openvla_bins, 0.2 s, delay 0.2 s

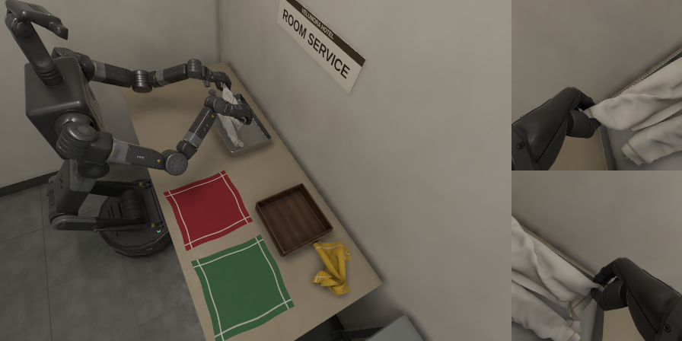R -62 -252 1301, 13 46 88, 89 -45 10, 0, tips 16 45 121, 21 60 125, 4 59 124, -13 54 122, -27 56 109. L -165 -429 1409, 14 47 87, -89 45 -10, 0, tips 15 -49 121, 20 -60 126, 3 -57 124, -13 -52 122, -28 -54 110. Base. Camera 1875, 8 -56 -82

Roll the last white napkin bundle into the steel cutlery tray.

128 128 128 128 128 128 0 128 128 128 128 128 128 128 128 128 128 128 128 128 128 128 128 128 128 128 128 128 0 128 128 128 128 128 128 128 128 128 128 128 128 128 128 128 130 127 128
